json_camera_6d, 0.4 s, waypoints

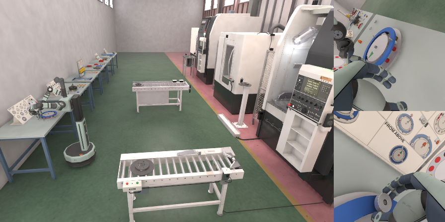R -2133 51 3240, -1 91 41, -95 -14 28, 34, tips 13 16 105, 21 63 105, 5 62 105, -8 35 48. L -1968 113 2954, -1 91 41, 13 41 -90, 35, tips 12 -16 104, 20 -63 105, 5 -63 105, -8 -34 55. Base. Camera 2307, 1 -91 -41
{"right": {"position": [-2.133, 0.051, 3.240], "rotation": [-0.315, 0.388, -0.866, -0.949, -0.140, 0.283], "gripper": 0.034, "thumb": [0.013, 0.016, 0.105], "index": [0.021, 0.063, 0.105], "middle": [0.005, 0.062, 0.105], "ring": [-0.008, 0.035, 0.048]}, "left": {"position": [-1.968, 0.113, 2.954], "rotation": [0.992, -0.043, 0.120, 0.127, 0.410, -0.903], "gripper": 0.035, "thumb": [0.012, -0.016, 0.104], "index": [0.020, -0.063, 0.105], "middle": [0.005, -0.063, 0.105], "ring": [-0.008, -0.034, 0.055]}, "base": [0.000, 0.000, 0.000]}

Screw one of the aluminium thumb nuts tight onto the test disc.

{"right": {"position": [-2.134, 0.051, 3.239], "rotation": [0.515, 0.359, -0.778, -0.857, 0.205, -0.473], "gripper": 0.034, "thumb": [0.013, 0.015, 0.105], "index": [0.020, 0.062, 0.105], "middle": [0.005, 0.063, 0.105], "ring": [-0.008, 0.033, 0.055]}, "left": {"position": [-1.969, 0.112, 2.954], "rotation": [0.992, -0.043, 0.120, 0.127, 0.409, -0.904], "gripper": 0.035, "thumb": [0.012, -0.015, 0.104], "index": [0.020, -0.063, 0.105], "middle": [0.005, -0.063, 0.105], "ring": [-0.008, -0.034, 0.056]}, "base": [0.000, 0.000, 0.000]}
